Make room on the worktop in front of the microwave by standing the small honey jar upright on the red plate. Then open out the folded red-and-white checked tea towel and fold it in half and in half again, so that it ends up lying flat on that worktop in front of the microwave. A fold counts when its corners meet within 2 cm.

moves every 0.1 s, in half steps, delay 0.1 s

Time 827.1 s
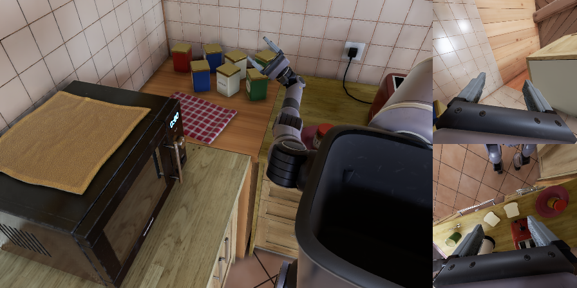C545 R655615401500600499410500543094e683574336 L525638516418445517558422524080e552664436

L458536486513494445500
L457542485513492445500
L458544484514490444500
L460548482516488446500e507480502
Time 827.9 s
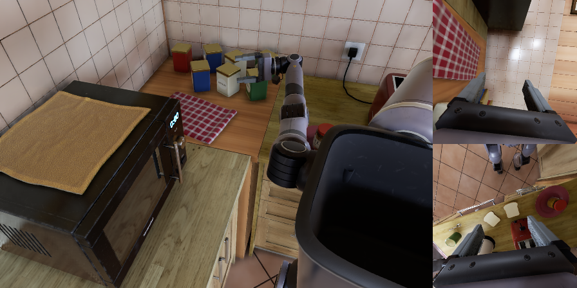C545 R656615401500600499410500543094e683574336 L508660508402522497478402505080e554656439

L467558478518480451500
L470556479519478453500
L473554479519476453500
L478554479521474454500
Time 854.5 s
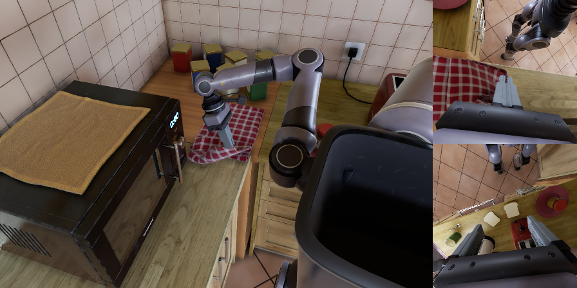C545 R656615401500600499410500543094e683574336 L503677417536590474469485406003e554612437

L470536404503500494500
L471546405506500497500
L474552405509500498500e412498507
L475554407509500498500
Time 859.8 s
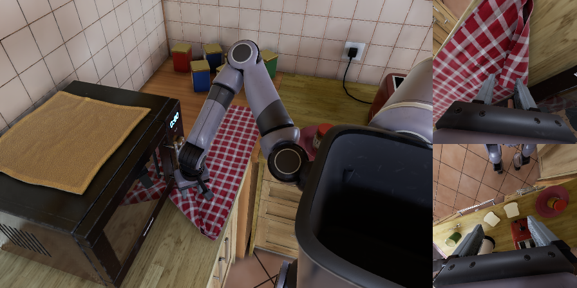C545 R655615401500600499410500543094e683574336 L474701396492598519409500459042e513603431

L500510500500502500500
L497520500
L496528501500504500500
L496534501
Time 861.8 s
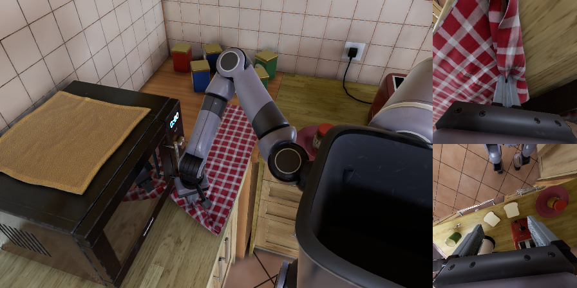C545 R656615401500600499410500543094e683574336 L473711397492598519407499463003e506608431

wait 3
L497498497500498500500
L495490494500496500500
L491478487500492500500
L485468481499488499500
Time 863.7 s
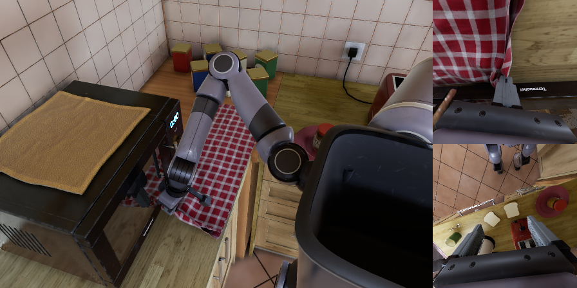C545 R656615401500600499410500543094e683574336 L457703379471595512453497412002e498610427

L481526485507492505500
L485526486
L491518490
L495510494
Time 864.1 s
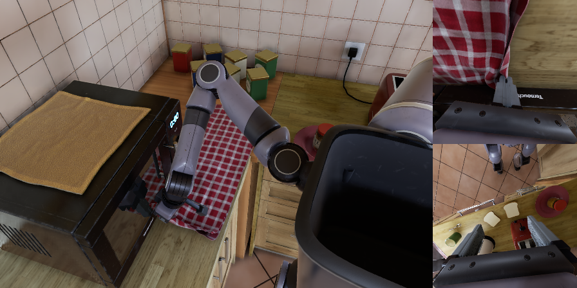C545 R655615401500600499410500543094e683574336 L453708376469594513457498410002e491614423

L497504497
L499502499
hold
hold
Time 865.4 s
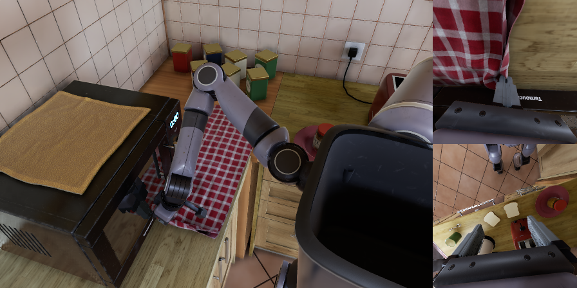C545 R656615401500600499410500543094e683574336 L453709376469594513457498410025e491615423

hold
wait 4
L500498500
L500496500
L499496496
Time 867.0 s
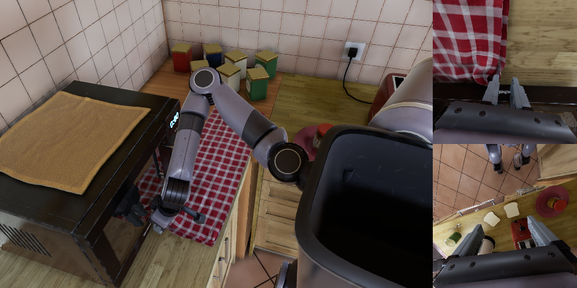C545 R655615401500600499410500543094e683574336 L453702368469594513457498410026e489616422

L512476495
L506488497
hold
hold
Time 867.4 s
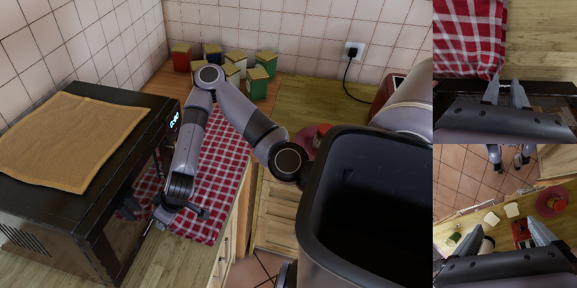C545 R655615401500600499410500543094e683574336 L455698367469594513457498410026e490616423

L510502505499500496510
L526504511495500488500
L550506522491498481500
L568506533489496473500
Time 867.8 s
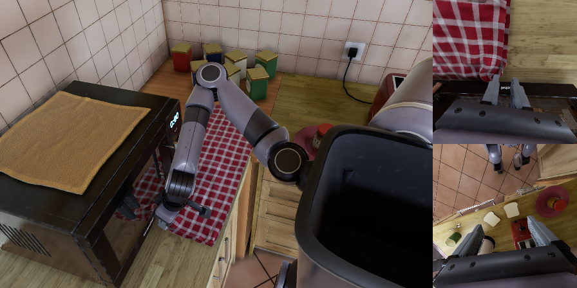C545 R655615401500600499410500543094e683574336 L459698369474596511457499410026e495613426

L577506549487498471500
L579506564489502473500
L570502577493506480500
L559500587495510488500
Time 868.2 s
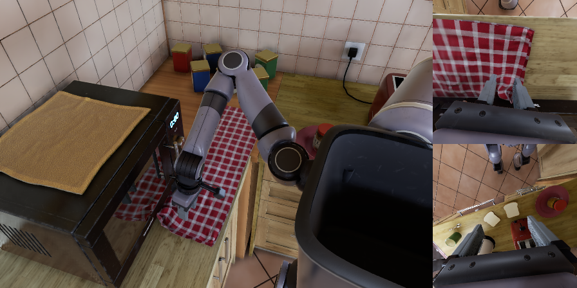C545 R655615401500600499410500543094e683574336 L476699381494600503457500410036e515608434

L552498593496514493500
L547496597499516496500
L544496600500520497500
L546496602501524499500
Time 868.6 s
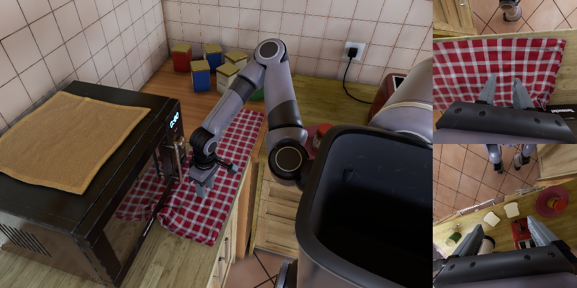C545 R656615401500600499410500543094e683574336 L487699401499600500447499415036e541604436

L547496600503530500500
L549496599503534500500
L547496597503536500500e569498478
L547496597503536500500e558498478
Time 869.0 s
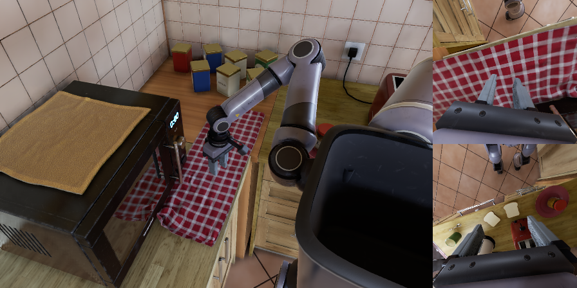C545 R656615401500600499410500543094e683574336 L497698423499600501428500430036e560604431

L547496600503536500500e549504480
L547496597503536500500e542510484
L547496597504536502500e535512488
L547496597504536502500e527512492
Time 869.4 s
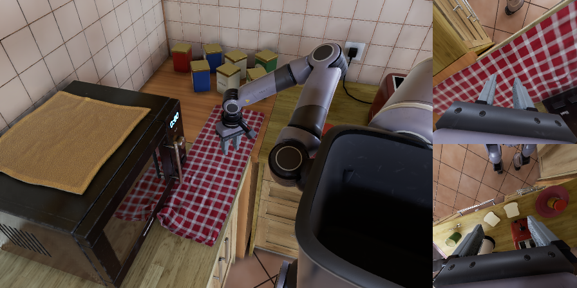C545 R656615401500600499410500543094e683574336 L509697447499600503410500456036e570606428

L547496597501536501500e517516498
L547500597501536501500e511520503
L547504597503536500500e504522507
L547508597504536499500e498526513
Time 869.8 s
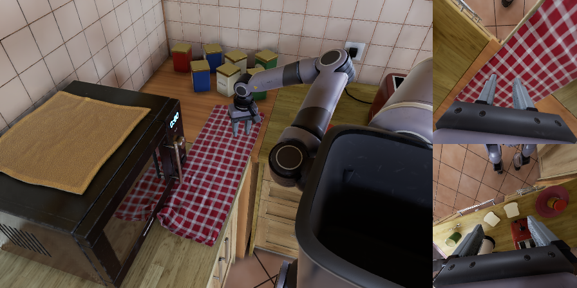C545 R655615401500600499410500543094e683574336 L518697466499600505402500479036e573611428

L547510597504536499500e491526517
L546512596506534500500e486532521
L546514596506534500500e480536523
L546514593503534500500e472538525
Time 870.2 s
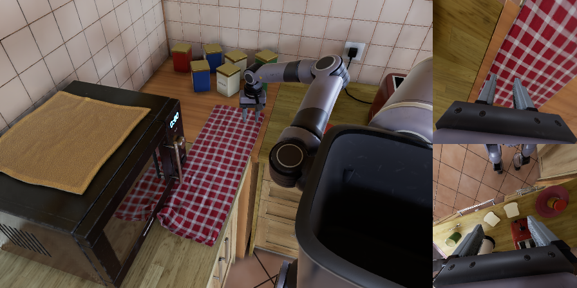C545 R655615401500600499410500543094e683574336 L528700488501600508400500506036e570618433

L541512584503530500500e469540525
L536512573504526499500e469536520
L526508552504518499500
L514504533503512500500
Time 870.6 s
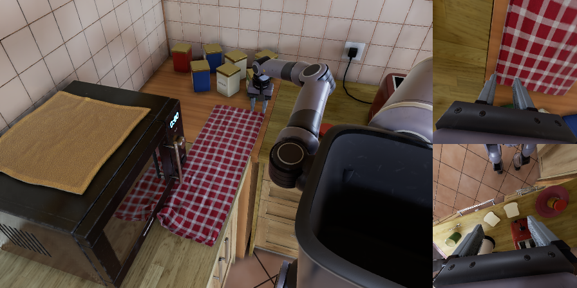C545 R656615401500600499410500543094e683574336 L537702505503600509404500527036e563626437

hold
L500500503
L500500500
hold
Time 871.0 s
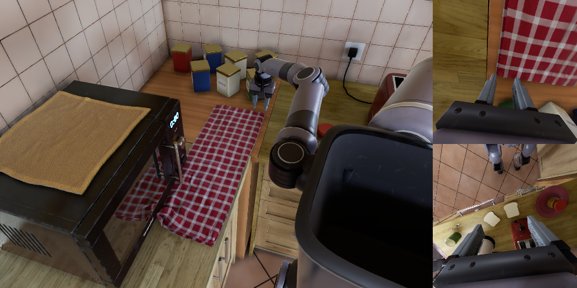C545 R656615401500600499410500543094e683574336 L538703508503599510405500531036e562627438

L500502500
L500508500
L501518499
L501526499
L503530497
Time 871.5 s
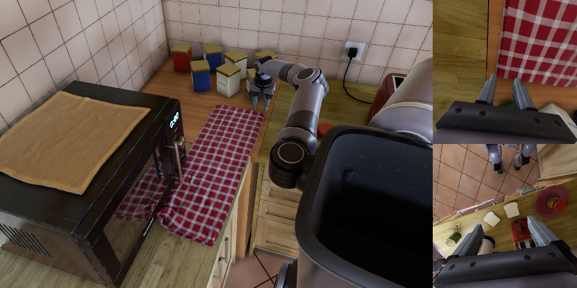C545 R656615401500600499410500543094e683574336 L538705508503599510405500531036e562629438

L503528497
L501524499
L500516500
hold
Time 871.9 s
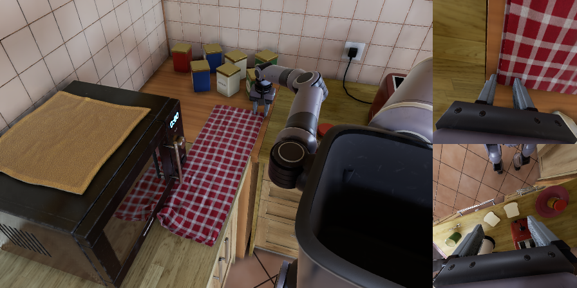C545 R655615401500600499410500543094e683574336 L539711507503599510405500531036e562632438

L500502500
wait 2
L500500500500500500464
L500502500
hold
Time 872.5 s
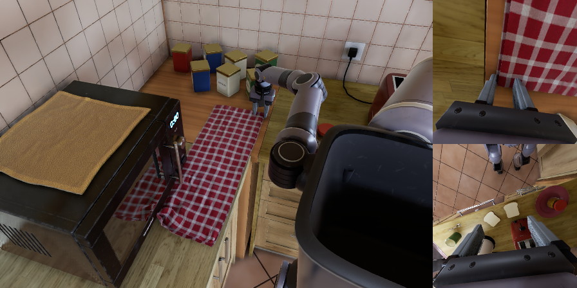C545 R656615401500600499410500543094e683574336 L539712507503599510405500531036e562633438

hold
hold
hold
hold
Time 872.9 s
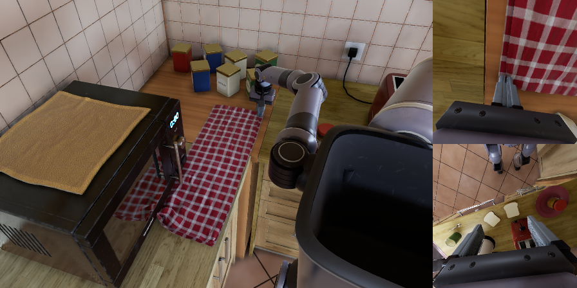C545 R656615401500600499410500543094e683574336 L538711507503599510405499531003e562632438

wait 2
L500498500
L496490501
L487476501
L479464500e489474502
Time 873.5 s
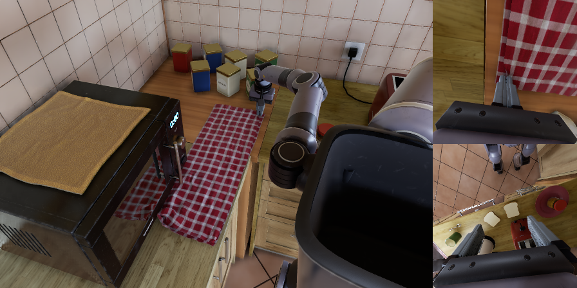C545 R656615401500600499410500543094e683574336 L537709507503599510405500531002e562631438

L472456501e483472505
L467454503e481474503
L470462503
L480476502
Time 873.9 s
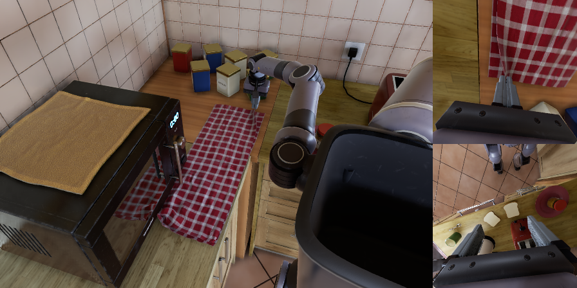C545 R655615401500600499410500543094e683573336 L531700508503599510405500531002e558625439

L490488501
hold
hold
hold
L490494501500498500500
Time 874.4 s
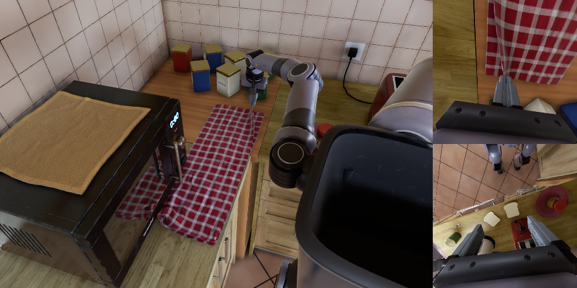C545 R655615401500600499410500543094e683574336 L530698508503599510405500531002e558624439

L477486499503496500500
L458474498507492499500
L442464498508488500500
L425454498511484501500
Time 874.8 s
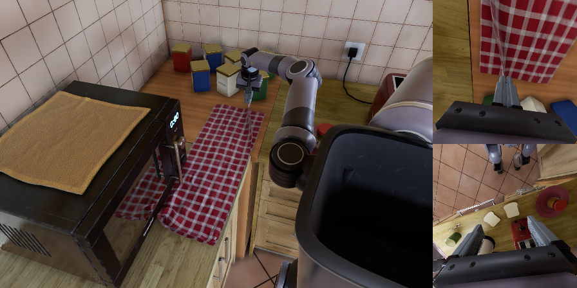C545 R656615401500600499410500543094e683574336 L521693508502599514403499525002e555621439

L417448497513482499500e466462498
L412450495513482499500e456462499
L410456495511480501500
L405468496514478501500
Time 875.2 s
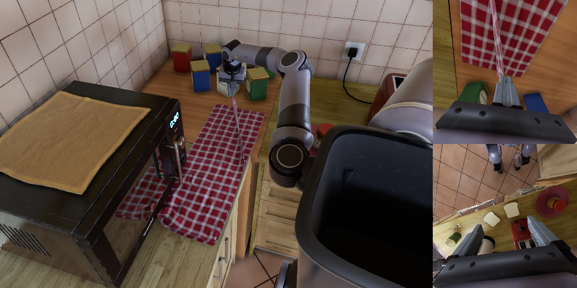C545 R656615401500600499410500543094e683574336 L502682507500597524401497511002e547614439

L402480496517478501500
L400492496517476501500
L400504496517476501500e442500504
L407522498516478499500
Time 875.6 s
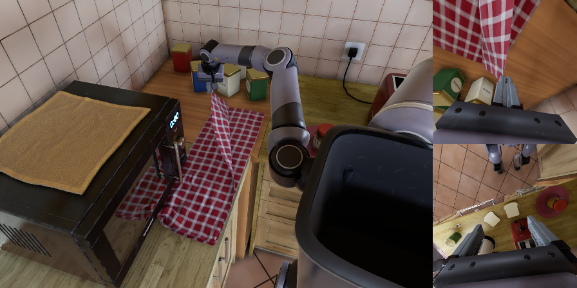C545 R656615401500600499410500543094e683574336 L480680506494593535400497493002e536613439

L412536498514480501500
L418552499514482501500
L422562497513482499500
L428566498511484501500
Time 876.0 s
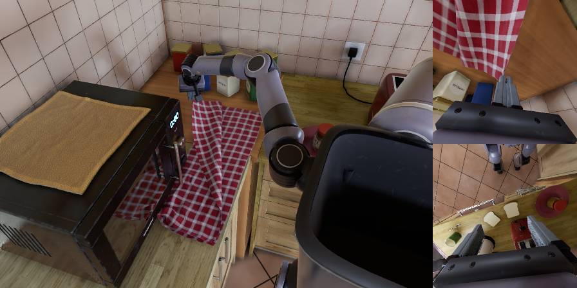C545 R656615401500600499410500543094e683574336 L462691505489589543403499478002e523620440

L434564498510486502500
L442556498508490500500e447542492
L452550497504494499500
L466540498503496500500
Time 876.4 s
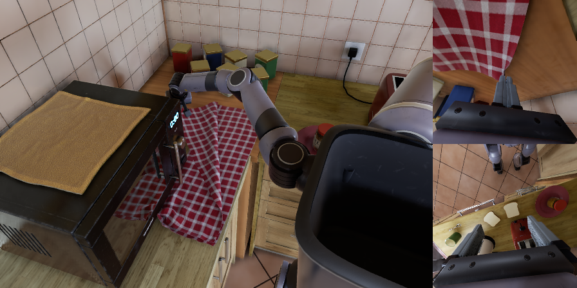C545 R655615401500600499410500543094e683574336 L448704505485587547405500470002e512631439

L477530499
L486518499
L492512500
hold
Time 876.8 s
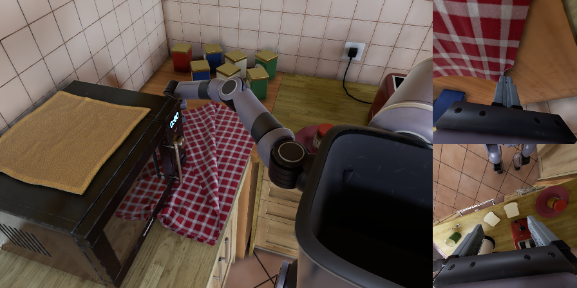C545 R655615401500600499410500543094e683574336 L444708505484586548405499469002e508636438

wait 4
L500500500500500500524
hold
hold
hold
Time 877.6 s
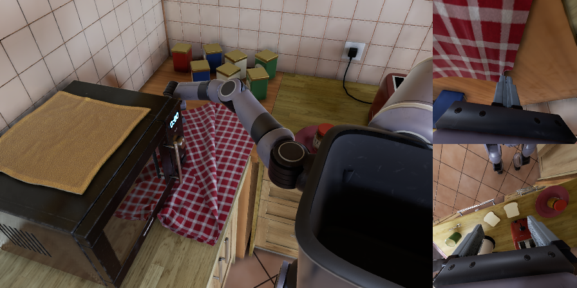C545 R656615401500600499410500543094e683574336 L445708505484586548405500469003e508636438

hold
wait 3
L500498500
L500496500
L499492501
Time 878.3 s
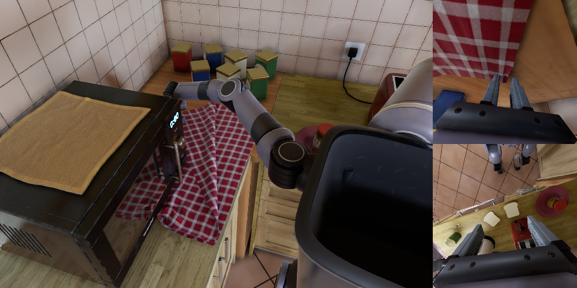C545 R655615401500600499410500543094e683574336 L444708505484586548405500469026e508636438

L496486498
L490478495
L486470494
L485468492
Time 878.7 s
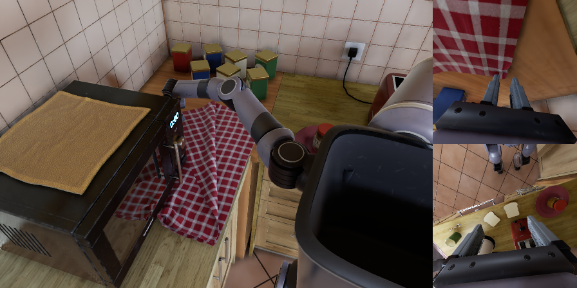C545 R656615401500600499410500543094e683574336 L443704504484586548405500469026e507633437

L488472495
L495480494499500499510
L506488489497498497500
L520492477494492497500
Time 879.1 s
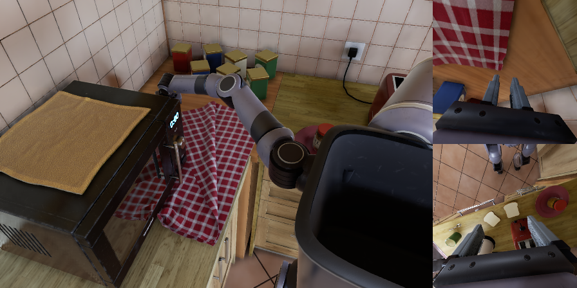C545 R655615401500600499410500543094e683574336 L441699503485587547405500469026e507630437

L539488462492488497500e553452514
L552484448488484495500e567442512
L562480434485482492500e579444507
L570480426482480489500e581450503
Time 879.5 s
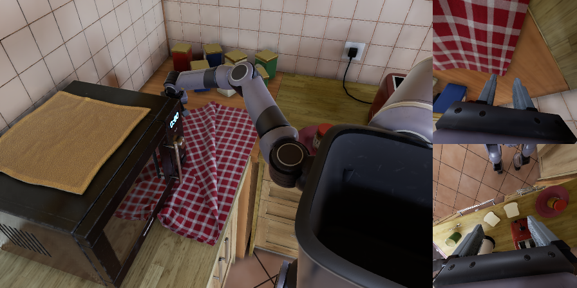C545 R656615401500600499410500543094e683574336 L451696493484591539408501460036e521619440

L573480426481478490500e582458499
L572482424481478490500e581466494
L572484422482478489500e574468490
L569488419481478488500e564474488
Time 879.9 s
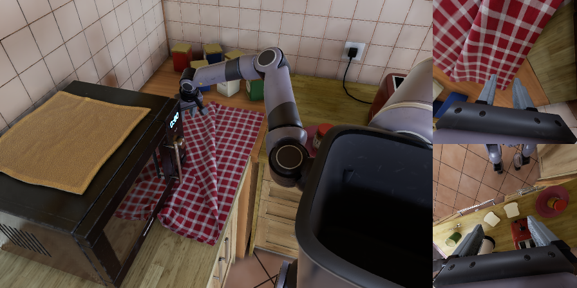C545 R656615401500600499410500543094e683574336 L469691474486596522417501444036e539610438

L565494414481478488500
L560500411481478485500
L556504407482476484500
L552506405484476482500e526482487
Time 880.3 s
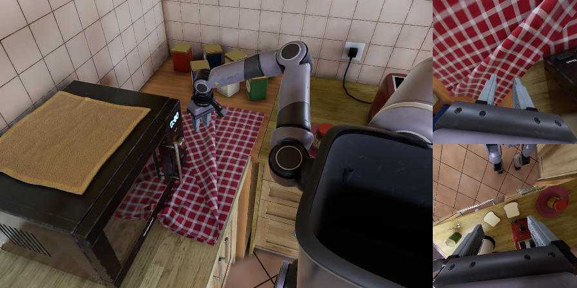C545 R656615401500600499410500543094e683574336 L481690458493599509426501432036e550606435

L550506404484478482500e518482487
L546508402484478482500e512486489
L535512401485478484500e500490494
L524514401488480487500e486490499
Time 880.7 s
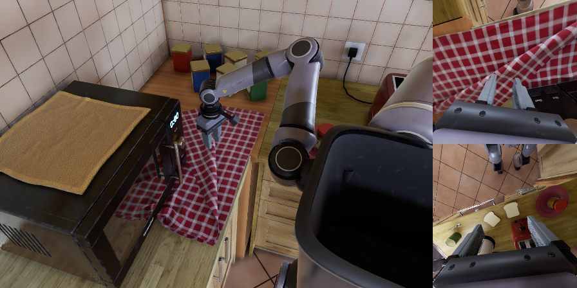C545 R656615401500600499410500543094e683574336 L492692434506600497441501419036e553602433

L511516399489482488500e467492503
L502518398492482488500
L498518397492482488500
L497518395492484488500
